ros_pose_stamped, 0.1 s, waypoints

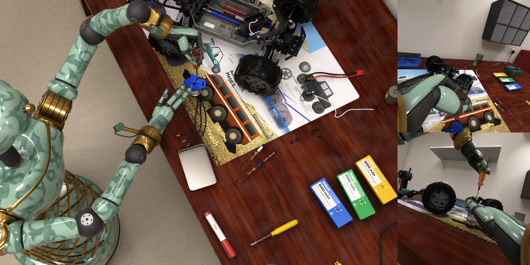R 334 321 775, -21 70 -69, 58 65 48, 25, tips 46 87 63, 22 120 81, 4 129 86. L 416 387 960, 55 -57 -61, -63 -76 15, 0, tips 13 -35 103, 14 -42 104, 6 -39 51. Camera 682 -334 2443, -13 34 -93, 95 31 -2
right_pose: {position: {x: 0.3341, y: 0.3212, z: 0.7752}, orientation: {x: -0.249, y: -0.884, z: -0.333, w: 0.214}}
right_gripper: {position: 0.0246}
right_thumb: {thumb_x: 0.0463, thumb_y: 0.0873, thumb_z: 0.0626}
right_index: {index_x: 0.0224, index_y: 0.1204, index_z: 0.0814}
right_middle: {middle_x: 0.0039, middle_y: 0.1285, middle_z: 0.0861}
left_pose: {position: {x: 0.4161, y: 0.3874, z: 0.9600}, orientation: {x: 0.854, y: -0.274, z: 0.389, w: 0.211}}
left_gripper: {position: 0.0000}
left_thumb: {thumb_x: 0.0126, thumb_y: -0.0346, thumb_z: 0.1032}
left_index: {index_x: 0.0145, index_y: -0.0419, index_z: 0.1037}
left_middle: {middle_x: 0.0056, middle_y: -0.0386, middle_z: 0.0513}

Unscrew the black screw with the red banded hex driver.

right_pose: {position: {x: 0.3334, y: 0.3211, z: 0.7745}, orientation: {x: -0.250, y: -0.884, z: -0.331, w: 0.216}}
right_gripper: {position: 0.0235}
right_thumb: {thumb_x: 0.0464, thumb_y: 0.0872, thumb_z: 0.0626}
right_index: {index_x: 0.0225, index_y: 0.1204, index_z: 0.0815}
right_middle: {middle_x: 0.0019, middle_y: 0.1264, middle_z: 0.0883}
left_pose: {position: {x: 0.4125, y: 0.3849, z: 0.9600}, orientation: {x: 0.803, y: -0.401, z: 0.351, w: 0.266}}
left_thumb: {thumb_x: 0.0156, thumb_y: -0.0578, thumb_z: 0.0916}
left_index: {index_x: 0.0180, index_y: -0.0250, index_z: 0.0948}
left_middle: {middle_x: 0.0055, middle_y: -0.0379, middle_z: 0.0528}
